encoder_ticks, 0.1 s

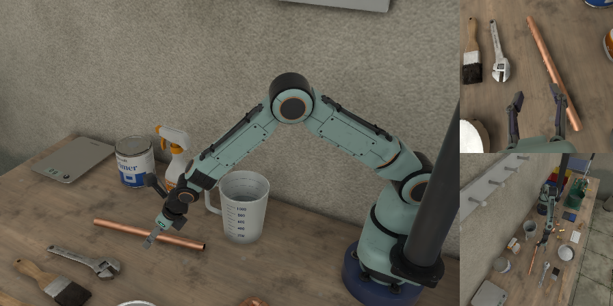R joints -29 50 -4 95 9 7 21, 482 178 953, 50 2 -87, 4 -100 0, 49. Camera 42 656 1605, 38 -74 -56, -89 -46 0
1722,2621,2000,3132,2149,2127,2292,49

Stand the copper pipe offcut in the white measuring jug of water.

1753,2575,1993,3220,2099,2111,2240,49
